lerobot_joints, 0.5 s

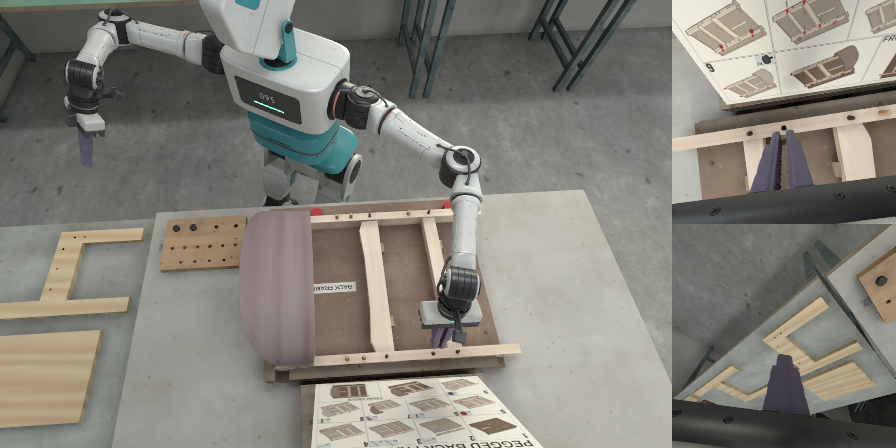R joints 121 77 -103 114 -102 86 -124, 493 -418 1055, 47 -17 -87, 34 94 0, 0. L joints 101 78 -101 63 -92 76 16, 475 672 932, 23 13 -97, 50 -86 0, 8. Torso joints 341. Base. Camera 761 532 1911, -42 -22 -88, -46 89 0
{"right_j1.pos": 120.9, "right_j2.pos": 76.7, "right_j3.pos": -102.9, "right_j4.pos": 114.0, "right_j5.pos": -101.7, "right_j6.pos": 86.2, "right_j7.pos": -123.9, "right_grip.pos": 0, "left_j1.pos": 100.8, "left_j2.pos": 78.1, "left_j3.pos": -100.8, "left_j4.pos": 63.1, "left_j5.pos": -91.7, "left_j6.pos": 76.2, "left_j7.pos": 15.5, "left_grip.pos": 7, "t1.pos": 340.6, "forward.pos": 0.0, "left.pos": 0.0, "turn_left.pos": 0.0}

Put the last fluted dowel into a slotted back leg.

{"right_j1.pos": 121.0, "right_j2.pos": 76.6, "right_j3.pos": -102.8, "right_j4.pos": 113.8, "right_j5.pos": -101.6, "right_j6.pos": 86.4, "right_j7.pos": -123.9, "right_grip.pos": 0, "left_j1.pos": 99.4, "left_j2.pos": 74.5, "left_j3.pos": -102.8, "left_j4.pos": 57.4, "left_j5.pos": -89.6, "left_j6.pos": 72.8, "left_j7.pos": 14.4, "left_grip.pos": 0, "t1.pos": 340.0, "forward.pos": 0.0, "left.pos": 0.0, "turn_left.pos": 0.0}
